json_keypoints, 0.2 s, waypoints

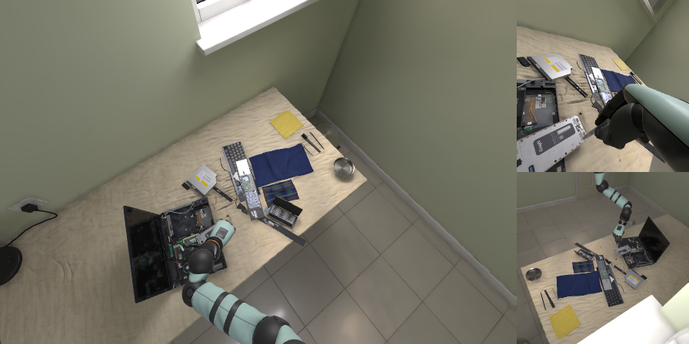R 412 30 896, 5 3 -100, 50 -87 0, 0, tips 15 38 124, 21 54 125, 5 51 124, -12 43 55, -28 40 51. Base. Camera 246 -34 1777, 30 -22 -93, -59 -81 0
{"arm": {"points": [406.1, 26.6, 1015.4, 406.7, 38.3, 895.6, 416.6, 20.9, 895.6], "thumb": [14.5, 38.4, 123.5], "index": [21.0, 53.9, 125.3], "middle": [5.0, 50.9, 124.0], "ring": [-11.8, 42.9, 55.3], "little": [-27.7, 39.9, 50.8]}, "base": [0.0, 0.0, 0.000]}

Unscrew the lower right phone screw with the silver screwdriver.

{"arm": {"points": [405.9, 26.2, 1015.4, 406.4, 37.9, 895.6, 416.4, 20.5, 895.6], "thumb": [15.6, 47.6, 120.6], "index": [20.0, 43.5, 121.1], "middle": [5.0, 51.4, 123.8], "ring": [-11.6, 42.1, 55.8], "little": [-27.5, 39.9, 50.7]}, "base": [-0.3, -0.2, 0.000]}
